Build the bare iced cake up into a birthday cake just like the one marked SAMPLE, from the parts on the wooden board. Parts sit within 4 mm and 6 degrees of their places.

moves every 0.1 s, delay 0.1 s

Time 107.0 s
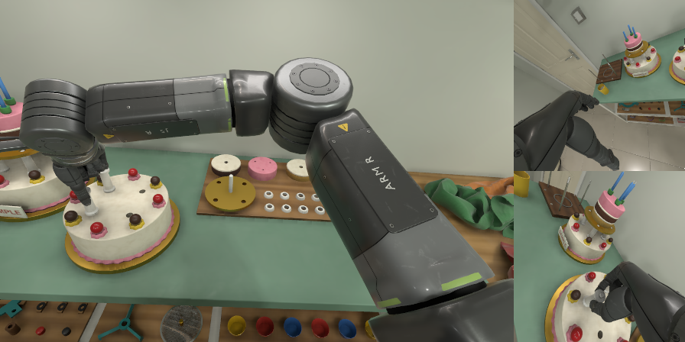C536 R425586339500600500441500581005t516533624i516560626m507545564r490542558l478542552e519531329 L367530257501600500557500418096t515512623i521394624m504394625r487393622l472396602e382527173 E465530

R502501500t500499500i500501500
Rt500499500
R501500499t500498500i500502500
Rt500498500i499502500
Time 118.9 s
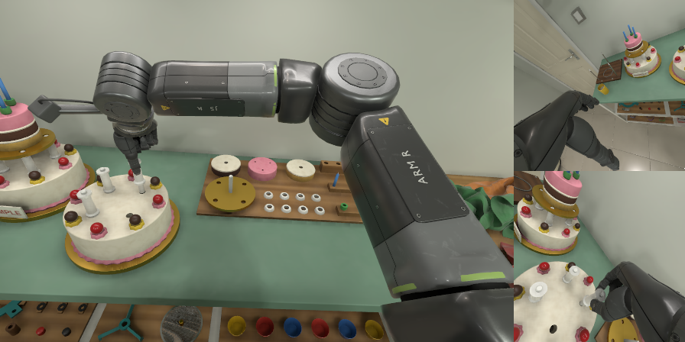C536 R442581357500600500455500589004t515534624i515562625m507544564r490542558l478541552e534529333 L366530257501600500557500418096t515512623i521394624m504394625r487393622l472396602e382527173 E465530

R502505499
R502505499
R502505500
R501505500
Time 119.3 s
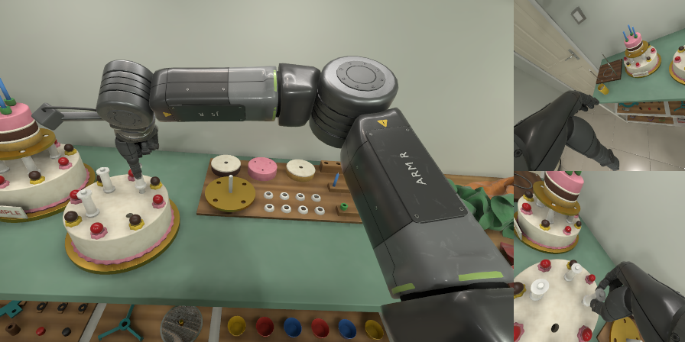C536 R443583357500600500455500589004t515534624i515562625m507544564r490542558l478541552e534530333 L366530257501600500557500418096t515512623i521394624m504394625r487393622l472396602e382527173 E465530

R501505499
R501505499
R502504499
R502504499t501504499i500495499
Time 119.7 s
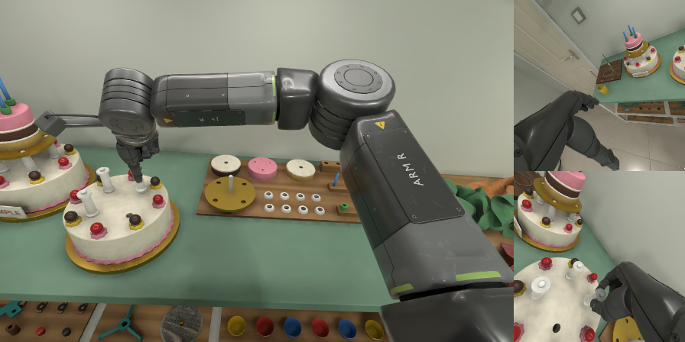C536 R442586357500600500455500589004t515534624i515562625m507544564r490542558l478541552e534531333 L366530257501600500557500418096t515512623i521394624m504394625r487393622l472396602e382527173 E465530

R502503499t500501500i500499500
Rt500499500i500501500
Rt500499500i500501500
Rt500498500i500502500
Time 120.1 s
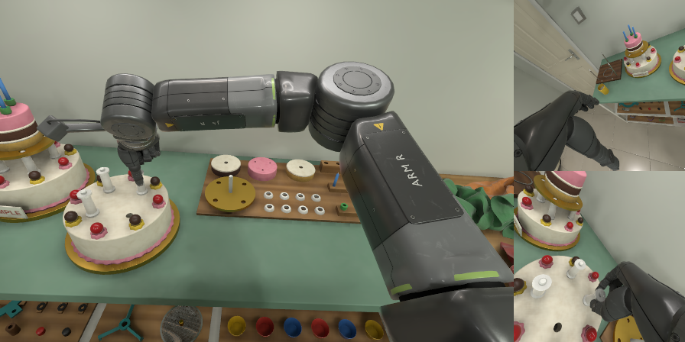C536 R443587357500600500455500589006t515533624i515563625m507544564r490542558l478541552e534531334 L366530257501600500557500418096t515512623i521394624m504394625r487393622l472396602e382527173 E465530

Rt500497500i500503500
Rt500492500i500507500m500500502r500500502l500500501
Rt500492500m500500504r500499504l501498503
R501499500t500493500m499500506l500499502
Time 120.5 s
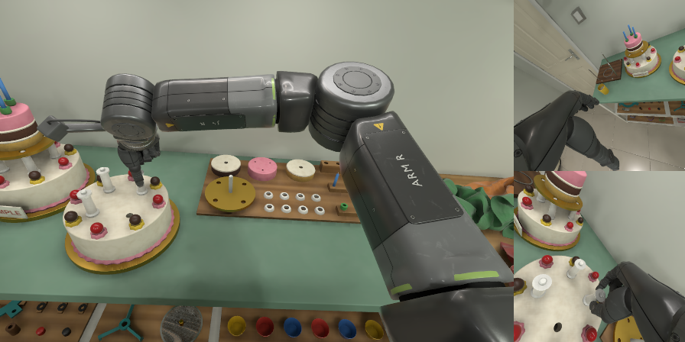C536 R443587357500600500455500589014t515527624i515568625m507544565r490542559l478541553e534531334 L366530257501600500557500418096t515512623i521394624m504394625r487393622l472396602e382527173 E465530

Ri500502500m499500506r500500504l501498503
Rm500500505r500501503l501498503
Rm500499503r500500502
R502494500m500500502r500500502l500500502
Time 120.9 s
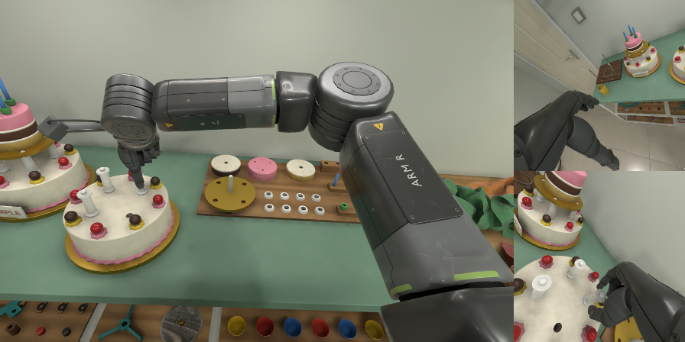C536 R443587357500600500455500589020t515522624i515571626m506544572r490541564l479538557e534531334 L366530257501600500557500418096t515512623i521394624m504394625r487393622l472396602e382527173 E465530

R502483500
R504469501500501500500t500499500i500501500r500499501l500500501
R511457503500503500500m500500501r500499501l500500501e507481494
R525459509500504500500e519481495
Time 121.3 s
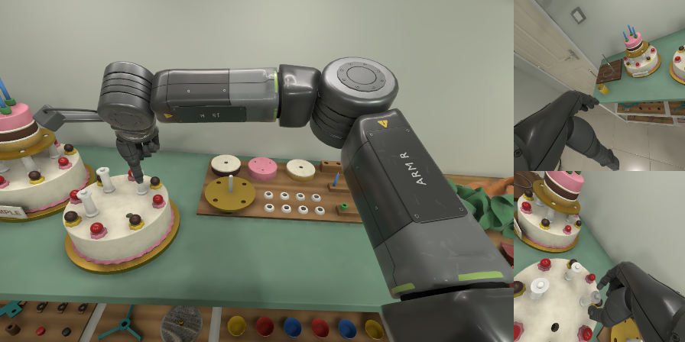C536 R443579357500600500456500590021t515522624i515572626m506544574r490541565l479538558e535527332 L366530257501600500557500418096t515512623i521394624m504394625r487393622l472396602e382527173 E465530

R545478517500506500500l500501501
R561497523500508500500
R567506526500509500500
R568507526500510500500
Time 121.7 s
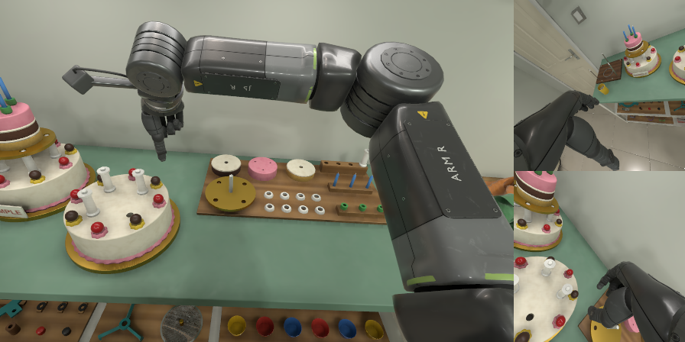C536 R462572364500600501464499593021t515522624i515572626m506543574r490540566l479539559e553526333 L367530257501600500557500418096t515512623i521394624m504394625r487393622l472396602e382527173 E465530

R567507525500510500500
R566506525500511500500e548511493
R566506525500511499500e546511490
R567506525500512499500e543514489
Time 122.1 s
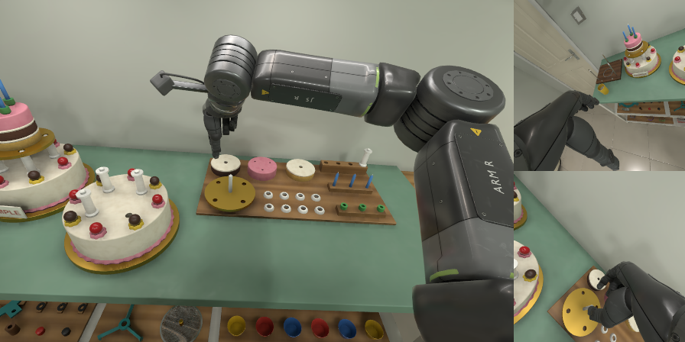C537 R488575374499600501478499598021t515522624i515572626m506543574r490540566l479539559e573531330 L366530257501600500557500418096t515512623i521394624m504394625r487393622l472396602e382527173 E465530

R567506526499512500500e540516488
R567506526500513500500e538516486
R567507526500513500500
R567507525500513499500
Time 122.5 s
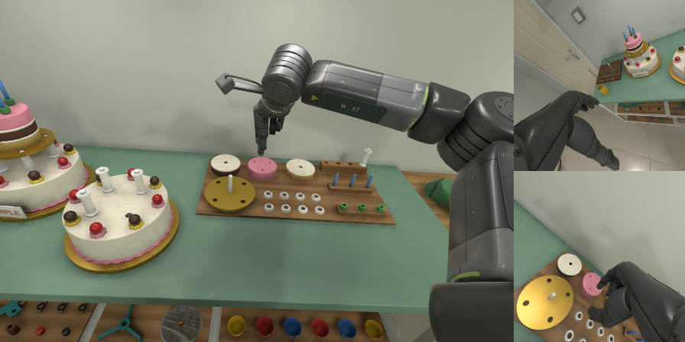C537 R514578385499600500495500600021t515522624i515572626m506543574r490540566l479539559e589538325 L366530257501600500557500418096t515512623i521394624m504394625r487393622l472396602e382527173 E465530

R566506525500512499500
R566506525500512500500
R566506525500512500500
R567507525500511500500
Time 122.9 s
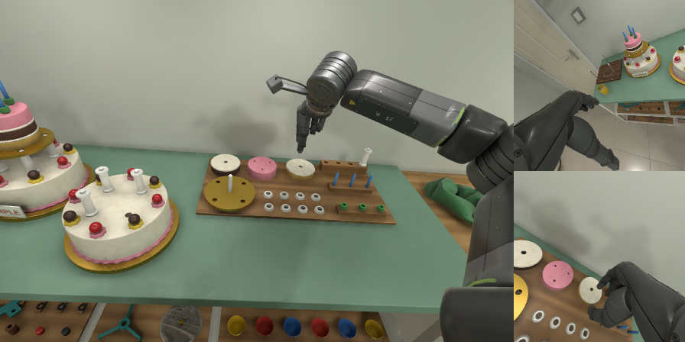C537 R541581395499600500512501599021t515522624i515572626m506543574r490540566l479539559e599545319 L366530257501600500557500418096t515512623i521394624m504394625r487393622l472396602e382527173 E465530

R566506525501511499500e514509489
R566506525501510499500e511505490
R566505525501510499500
R564506524500508500500
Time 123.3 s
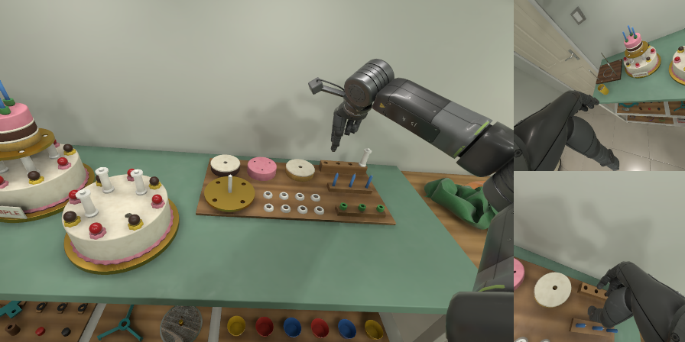C536 R567584406500600500526500596021t515522624i515573626m506543574r490540566l479539559e603548316 L366530257500600500557500418096t515512623i521394624m504394625r487393622l472396602e381527173 E465530

R562506523500507500500
R554507521501506500500
R538507515501504499500
R521507508501502499500
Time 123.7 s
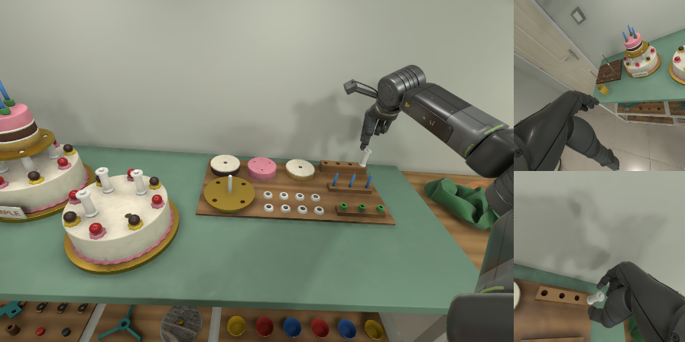C536 R590587415499600499535501594021t515522624i515573626m506543574r490540566l479539559e602549316 L366530257500600500557500418096t515512623i521394624m504394625r487393622l472396602e381527173 E465530

R508504503
hold
hold
hold
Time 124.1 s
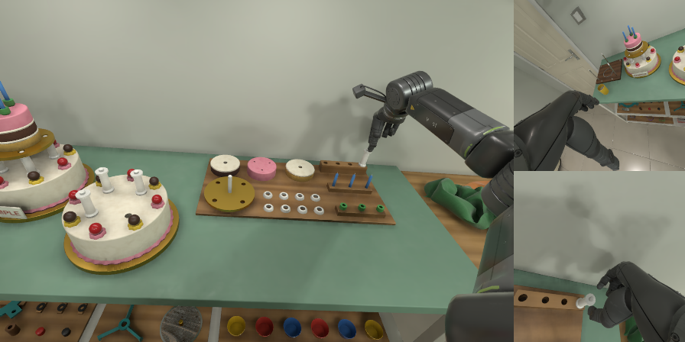C536 R594589416500600500536500593021t515522624i515573626m506543574r490540566l479539559e602549317 L366530257500600500557500418096t515512623i521394624m504394625r487393622l472396602e381527173 E465530

hold
R499498499
R497497498
hold
R498498499
hold
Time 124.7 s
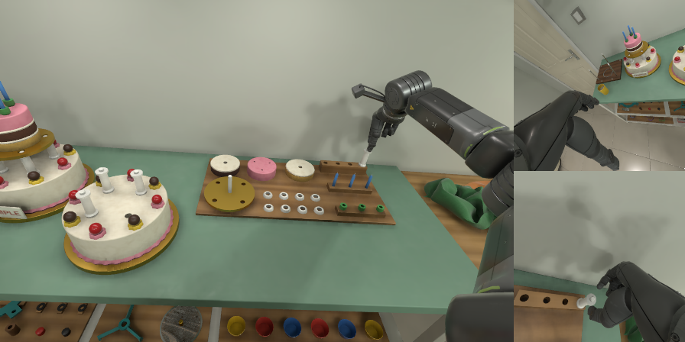C536 R593589416500600500536500593021t515522624i515573626m506543574r490540566l479539559e602549317 L366530257500600500557500418096t515512623i521394624m504394625r487393622l472396602e381527173 E465530

hold
hold
R500508498
R501516498t500503500i500497500
R501520498t500505500i500495500
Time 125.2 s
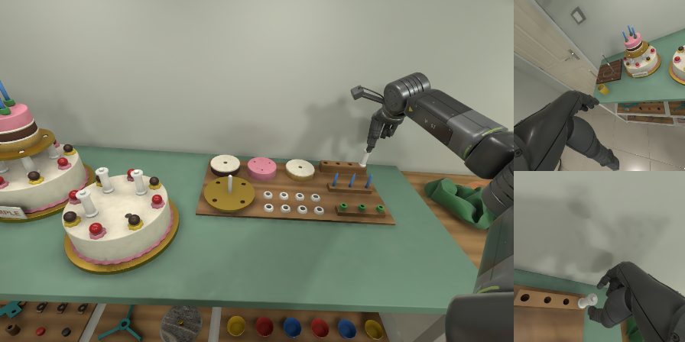C536 R593592416500600500536500593021t515522624i515572626m506543574r490540566l479539559e603550316 L366530257500600500557500418096t515512623i521394624m504394625r487393622l472396602e381527173 E465530

R500517499i500495500
R500510499t500504500i500495500
R500504499t500504500i500495500
Rt500504500i500494500
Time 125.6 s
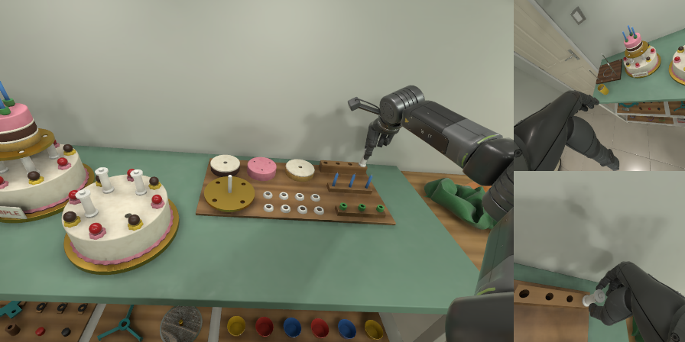C536 R593597416500600500536500593012t515528624i516565626m506543574r490540566l479539559e603551316 L366530257500600500557500418096t515512623i521394624m504394625r487393622l472396602e381527173 E465530

Rt500504500i500494500
Rt500504500i500494500
Rt500504500i501494500
Rt500501500i501497499
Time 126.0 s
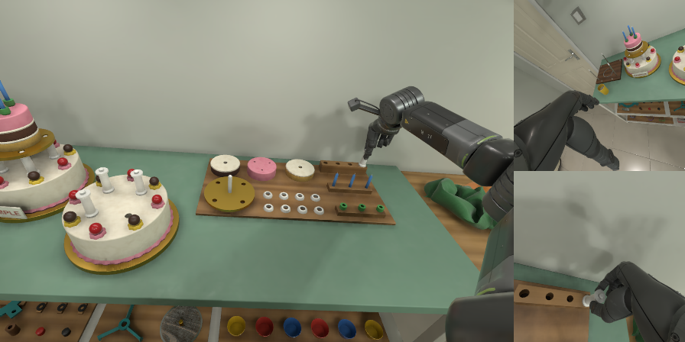C536 R593598416500600500536500593006t515531625i516560626m506543574r490540566l479539559e603551316 L366530257500600500557500418096t515512623i521394624m504394625r487393622l472396602e381527173 E465530

Rt500505498i501493497m500500498r500500499l500500499
Rt501507498i501492497m500500497r500500497l501500497
R500493499t501508498i501492498m500500497
R500482499m500500497r500500497l501500497
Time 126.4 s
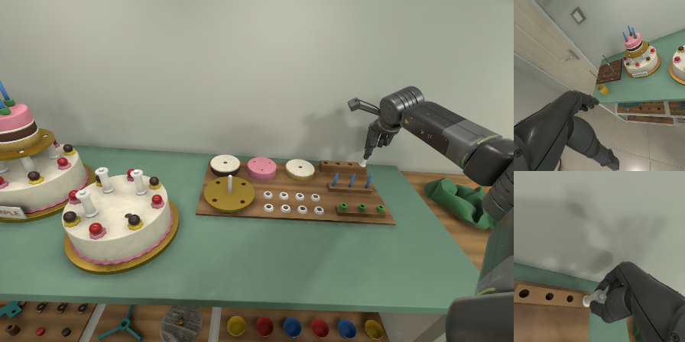C536 R594597416500600500536500593005t515532624i516559626m506544572r490540563l479539557e603551316 L366530257500600500557500418096t515512623i521394624m504394625r487393622l472396602e381527173 E465530

R499471499m500500497r500500497
R498464498500499500500m500500497l500500498
R486466492500497500500m500500497r500500497l500500498
R464475481500494500500
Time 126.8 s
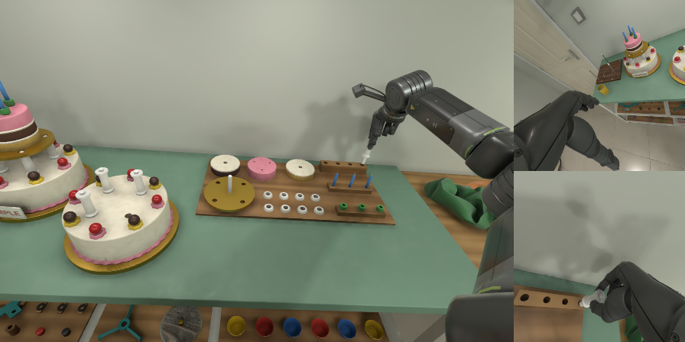C536 R592585415500600500535500594005t515532624i516559626m506544568r491540560l479539554e603549316 L366530257500600500557500418096t515512623i521394624m504394625r487393622l472396602e381527173 E465530

R446484472500493500500m500500497r499501498l500501498
R438490468500491500500e504499495
R435491467500490500500e501497498
R435493466499489500500m500501499r500501499l500501499e497494501
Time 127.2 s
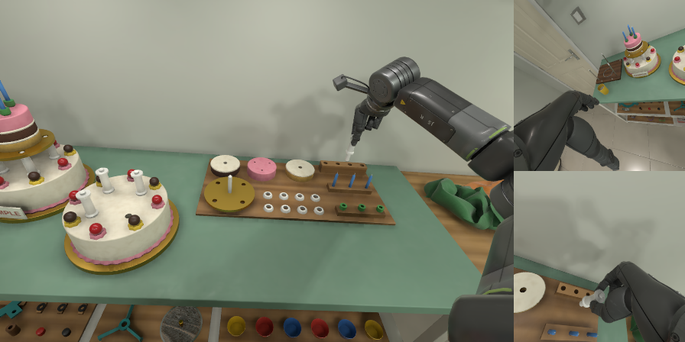C536 R569581404500600501524499597005t515532624i516559626m507544565r490541558l479540553e605549314 L366530257500600500557500418096t515512623i521394624m504394625r487393622l472396602e381527173 E465530

R434493465499488500500
R435493466499488500500
R434493466499487501500
R434493466499486501500
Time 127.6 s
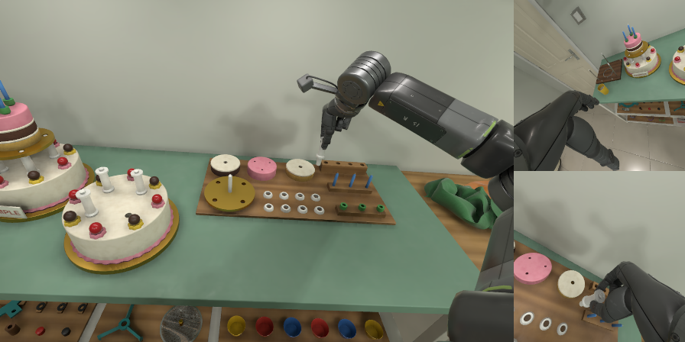C537 R543578391500600501508499600005t515532624i516559626m507545565r490541558l478541552e602546317 L366530257500600500557500418096t515512623i521394624m504394625r487393622l472396602e381527173 E465530

R435493466499486501500e480482513
R436493466499486500500
R436492467500486500500
R436493467500486500500
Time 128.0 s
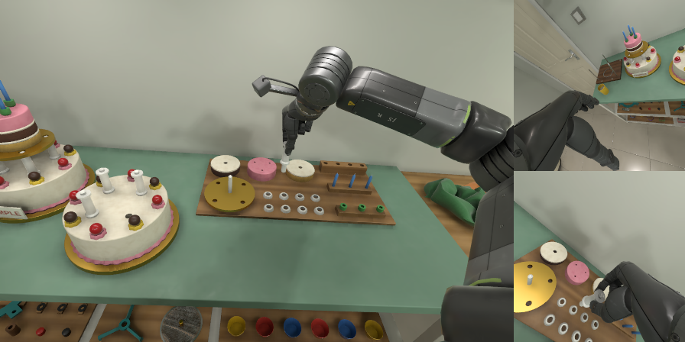C536 R517575378501600500488500599005t515532624i516559626m507545565r490541558l478541552e593539323 L366530257500600500557500418096t515512623i521394624m504394625r487393622l472396602e381527173 E465530

R436493467500486501500e466481515
R436493466500486501500e462477513
R437492466500487501500
R436492466500487500500
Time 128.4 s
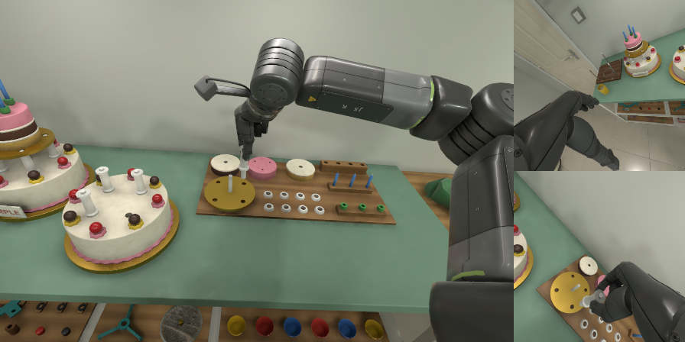C537 R492572365500600501470499595005t515532624i516559626m507545565r490541558l478541552e578530328 L366530257500600500557500418096t515512623i521394624m504394625r487393622l472396602e382527173 E465530

R436493467499488500500
R437492467499489501500
R436492466500490501500e446485504
R438492467500490501500e444484499
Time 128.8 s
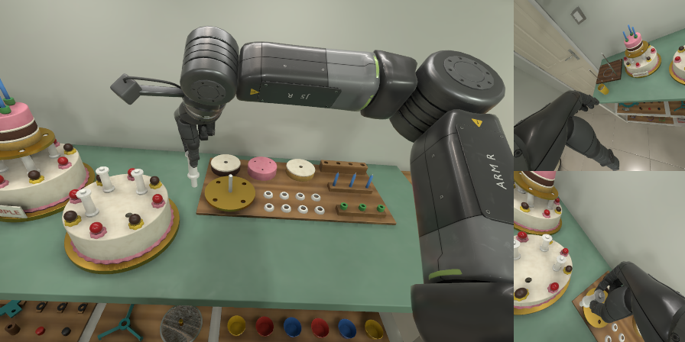C537 R466570352500600500455500590005t515532624i516559626m507545565r490541558l478541552e557524331 L366530257500600500557500418096t515512623i521394624m504394625r487393622l472396602e382527173 E465530

R440498468500492501500
R445507471500494500500
R458517478500496500500
R477522488
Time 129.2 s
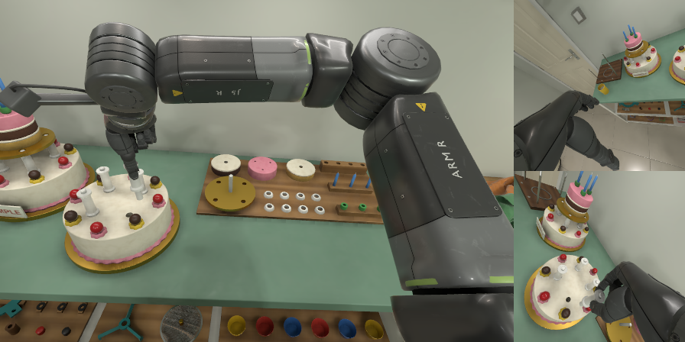C536 R444573340501600500447501585005t515532624i516559626m507545565r490541558l478541552e536521330 L366530257501600500557500418096t515512623i521394624m504394625r487393622l472396602e382527173 E465530

R494518496
R501509499
hold
R501500499500499501500
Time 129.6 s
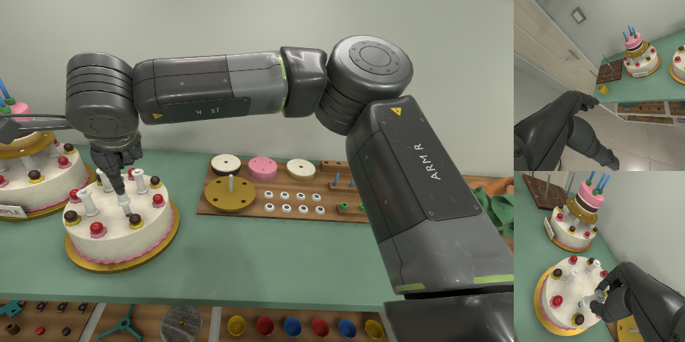C537 R442577339501600500447500585005t515532624i516559626m507545565r490541558l478541552e534523330 L367530257500600500557500418096t515512623i521394624m504394625r487393622l472396602e382527173 E465530

hold
R502499500
hold
hold
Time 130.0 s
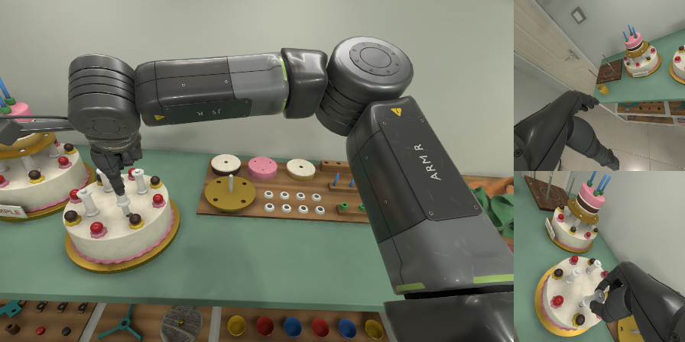C537 R442578339500600500446500584005t515532624i516559626m507545565r490541558l478541552e535524331 L367530257501600500557500418096t515512623i521394624m504394625r487393622l472396602e382527173 E465530

hold
R502499500
R503499501
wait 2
Rt502508498r500501500
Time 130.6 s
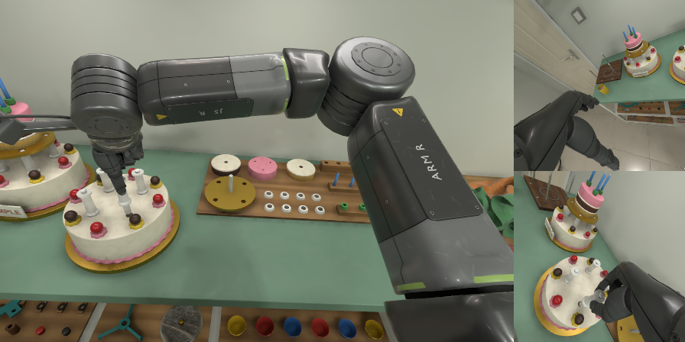C537 R443578339500600500446500584005t515532624i516559626m507545565r490541558l478541552e535524331 L367530257501600500557500418096t515512623i521394624m504394625r487393622l472396602e382527173 E465530

hold
hold
R501500500
R501502500
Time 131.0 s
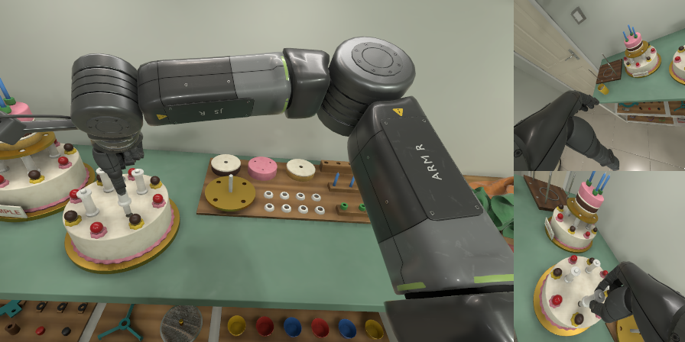C537 R443578339500600500446500584005t516532624i516559626m507545565r490542558l478541552e535524331 L367530257501600500557500418096t515512623i521394624m504394625r487393622l472396602e382527173 E465530

R501503500
R501504500
R501503500
R501503500
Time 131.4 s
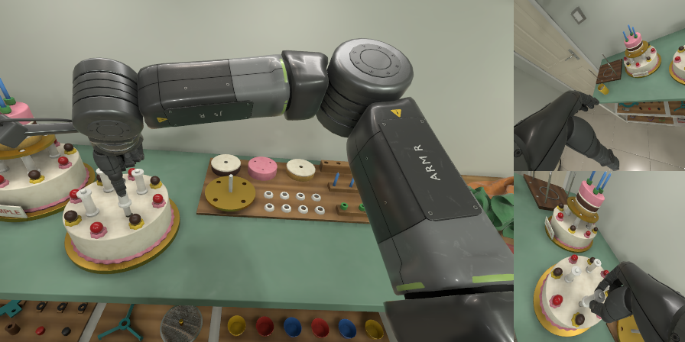C537 R442579339500600500446500584005t516532624i516559626m507545565r490542558l478541552e535525331 L367530257501600500557500418096t515512623i521394624m504394625r487393622l472396602e382527173 E465530

R502504500
R502505500
R502505500
R502505499
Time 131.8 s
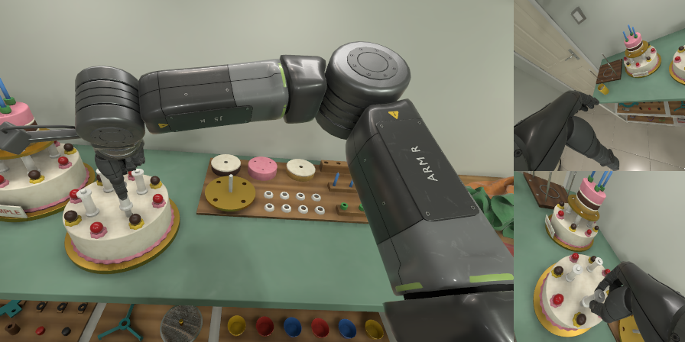C537 R442581340500600500446500584005t516532624i516559626m507545565r490542558l478541552e535526332 L367530257501600500557500418096t515512623i521394624m504394625r487393622l472396602e382527173 E465530

R502505499
R502505499
R501505499
R502505499
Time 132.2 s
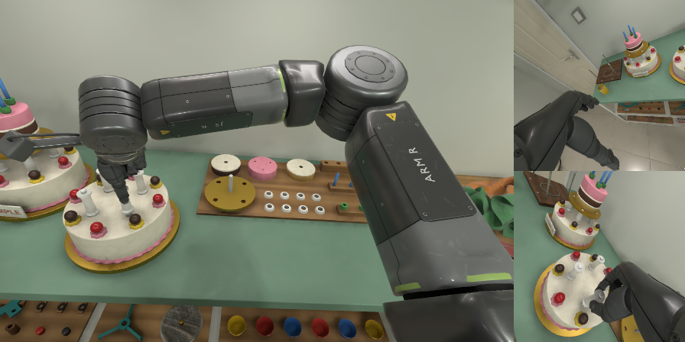C537 R443584339500600500446500584005t516532624i516559626m507545565r490542558l478541552e535527332 L367530257501600500557500418096t515512623i521394624m504394625r487393622l472396602e382527173 E465530

R502505499
R502504500t501507499i501493498
R502503500t500503499i500497499
R502502500t500499500i500501500
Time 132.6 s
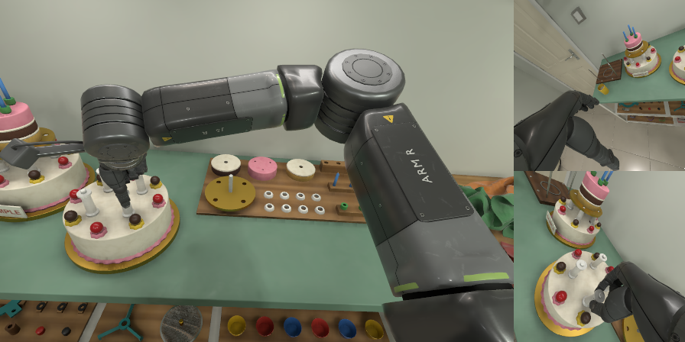C537 R443586339500600500446500584005t516532625i516559626m507545565r490542558l478541552e535528332 L367530257501600500557500418096t515512623i521394624m504394625r487393622l472396602e382527173 E465530

hold
Rt500498500i500501500
R501499500t500498500i500502500
Rt500496500i499504500
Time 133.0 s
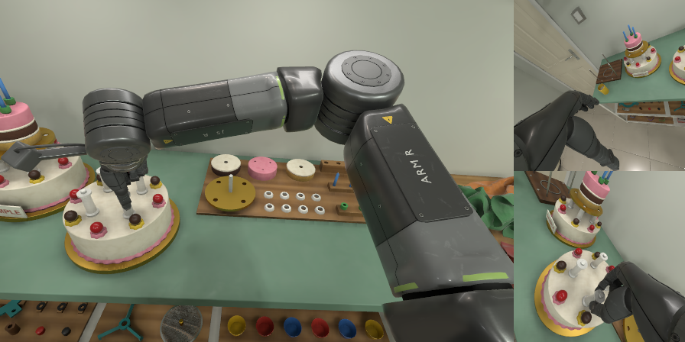C537 R443587339500600500446500584008t516530624i516561626m507545565r490542558l478541552e535528332 L367530257501600500557500418096t515512623i521394624m504394625r487393622l472396602e382527173 E465530

Rt500491500i499511500m500500502r500498503l500500502
Rt499493500m500499507r500497504l500499503
Rt500497500r500499506l500499503
Rm500501504
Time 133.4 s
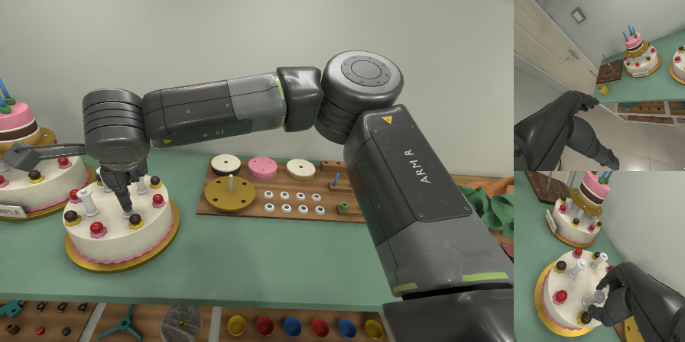C537 R443587339500600500446500584021t515522625i515571626m507544569r490540561l478541554e534528332 L367530257501600500557500418096t515512623i521394624m504394625r487393622l472396602e382527173 E465530

Rt500501500i500500499m500500502r500501503l501498503
Rm500500502r500500502l501499503
Rr500500502l501499503
R501492499m500500502
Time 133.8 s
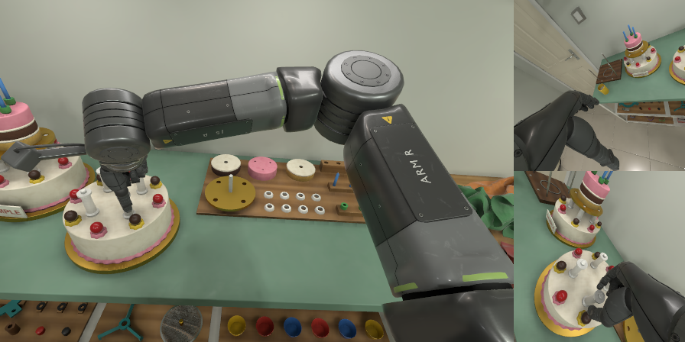C537 R443587339500600500446500584020t516523625i515571625m507544573r490540565l479539558e534528332 L367530257501600500557500418096t515512623i521394624m504394625r487393622l472396602e382527173 E465530

R501480499
R505467503500504500500t500494500i500506500l500500501
R512459508500510500500t500488500i500511500e506479492
R525468518500517500500t500484500i500515500e513482494
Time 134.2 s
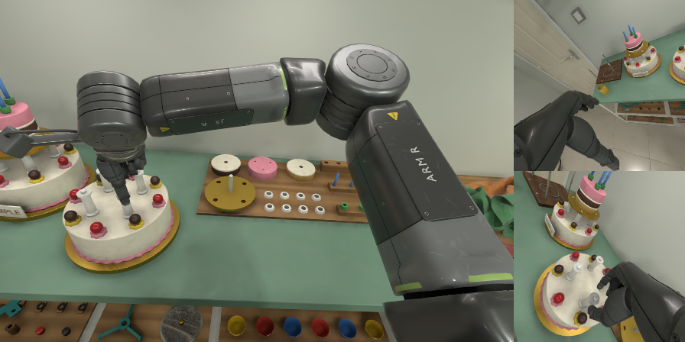C537 R444578340500600500449500586025t515520625i515575625m507544574r490540566l479539559e536523331 L367530257501600500557500418096t515512623i521394624m504394625r487393622l472396602e382527173 E465530

R540491531500524500500t500482500i500517500e522492499
R552512540500529500500t500482500i500517500
R555519544500532500500t500483499i500515499
R555519544500532500500t500488498i500511498
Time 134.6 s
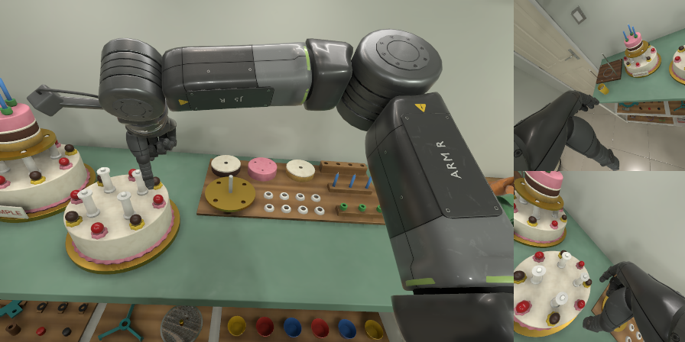C536 R459576353499600500481500598059t515497625i515598625m507544574r490540566l479539560e546523332 L366530257501600500557500418096t515512623i521394624m504394625r487393622l472396602e382527173 E465530

R555519542500532499500
R553519541501529499500
R551518539501524499500
R543517533500518500500
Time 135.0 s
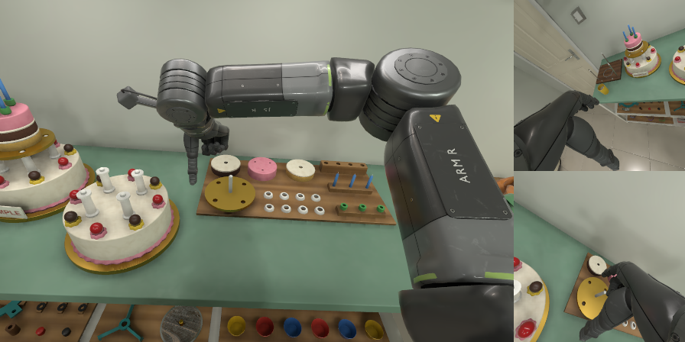C536 R480584370500600500522500597072t515488623i515606623m507544574r490540566l479539560e554528333 L366530257501600500557500418096t515512623i521394624m504394625r487393622l472396602e382527173 E465530

R530515522500511500500
R516511512500505500500
hold
hold
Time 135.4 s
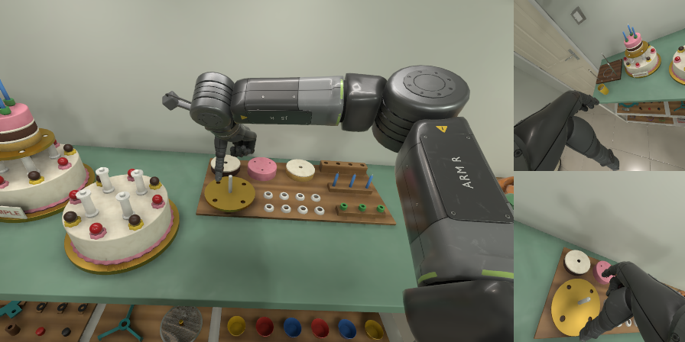C536 R491590378500600500536500593072t515488623i515606623m507544574r490540566l479539560e558531334 L366530257500600500557500418096t515512623i521394624m504394625r487393622l472396602e382527173 E465530

R500499499
hold
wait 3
R500499499
hold
